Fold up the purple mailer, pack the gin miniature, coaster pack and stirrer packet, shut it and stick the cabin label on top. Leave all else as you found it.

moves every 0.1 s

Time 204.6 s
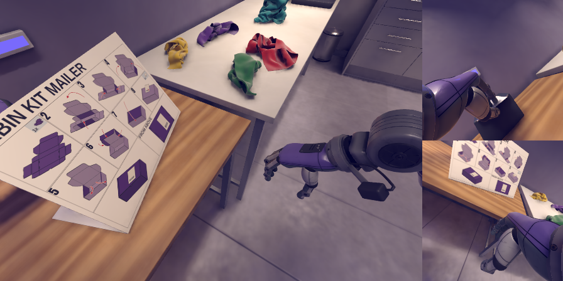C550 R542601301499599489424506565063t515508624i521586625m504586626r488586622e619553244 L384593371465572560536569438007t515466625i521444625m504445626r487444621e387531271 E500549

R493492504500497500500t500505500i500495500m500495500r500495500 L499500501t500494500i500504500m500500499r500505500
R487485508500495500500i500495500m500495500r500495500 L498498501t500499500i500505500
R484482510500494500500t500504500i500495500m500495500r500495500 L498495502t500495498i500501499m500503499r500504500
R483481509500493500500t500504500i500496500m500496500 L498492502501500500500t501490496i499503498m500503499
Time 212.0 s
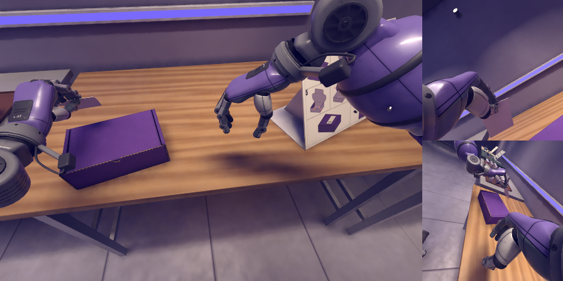C550 R514570316502600490406505532047t515515624i521578625m504577625r488579622e592555282 L421567337497557582510582444000t515460624i521448625m504449624r487453621e373535235 E500549

L530497493500507500500
L527498492500507500500e501496511
L524498493500506500500
L519497494500505500500e501489512
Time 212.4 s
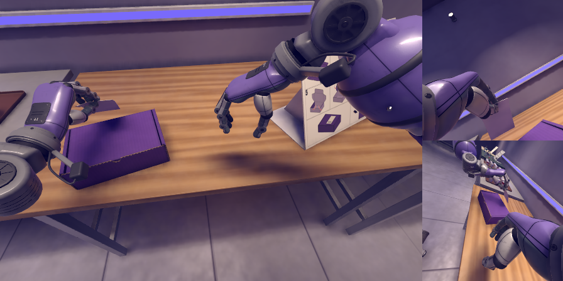C550 R514570316502600490406505532047t515515624i521578625m504577625r488579622e592555282 L432566334505556582504582443000t515460624i521448625m504449624r487453621e373534239 E500549

L514499495499504500500
L510497497500503500500
L506500498e500554474
Le500555473
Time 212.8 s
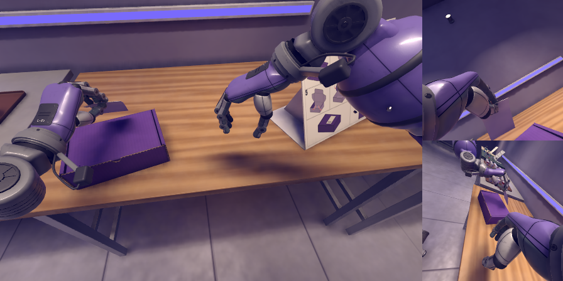C550 R514570316502600490406505532047t515515624i521578625m504577625r488579622e592555282 L437565333508557582502582443000t515460624i521448625m504449624r487453621e374531242 E500549

Le500555472
Le500555472
Le500555472
Le500555472
Le500555472
Le500555472
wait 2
R477507510501495500500 L503506500
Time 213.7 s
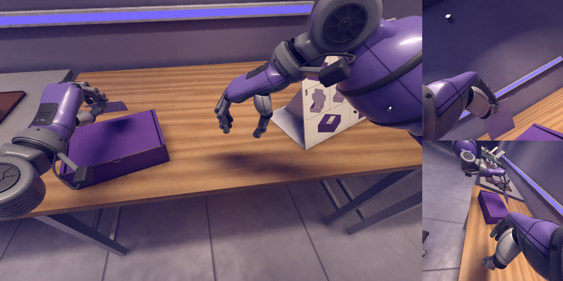C550 R514570317502600490405505532047t515515624i521578625m504577625r488579622e592555282 L437565333508557582502582443000t515460624i521448625m504449624r487453621e374531242 E500549

R453513521501490499500 L504513500t500494498i500507497
R439517527501488499500 L502517501
R439517527502488499500 L500516500
R440517526503488500500 L501513499
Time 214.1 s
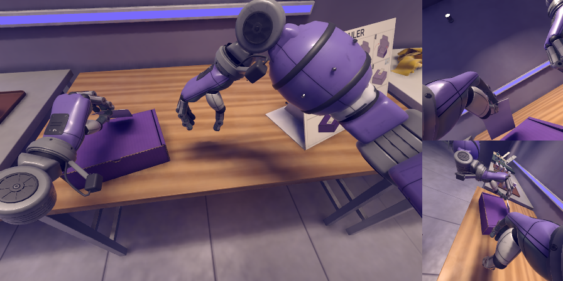C550 R490577327505600492401506516047t515515624i521578625m504577625r488579622e572557292 L438572332508557582502582443000t515460624i521448625m504449624r487453621e375532246 E500549

R440517526503488500500 L501513498
R440517526502488500500 L502514493e503500509
R441518525502488499500 L505516487e505497514
R455518519503491500500 L506517485e506498516
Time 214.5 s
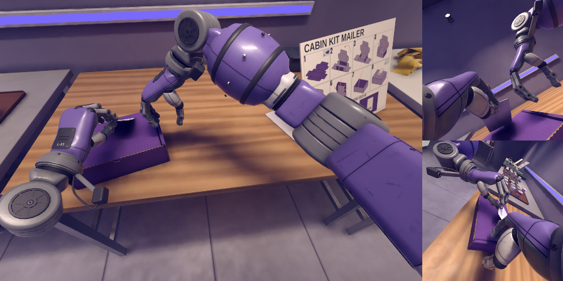C550 R467584338507600495400507499047t515515624i521578625m504577625r488579622e546553298 L440578329508557582502582443000t515460624i521448625m504449624r487453621e376532250 E500549

R472519512502494500500e468491501 L506520486
R488518507e488495500 L505522489495500499500
R496516503e498500500 L504520492489500499500
R499514500 L503516497480500498500
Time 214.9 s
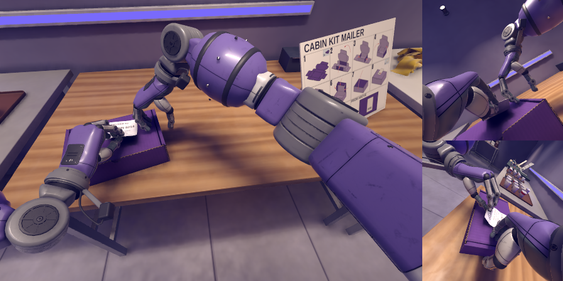C550 R462591340507600496400507496047t515515624i521578625m504577625r488579622e537551298 L441586325509565576503576435000t515460624i521448625m504449624r487453621e378533254 E500549

R500513500 L501513500473500498500
R501510500 L500507503469500497500
R501509500500500499500m500503501 L499504504466500497500
Rm500504502 L500504506466500496500t500492498i499505499
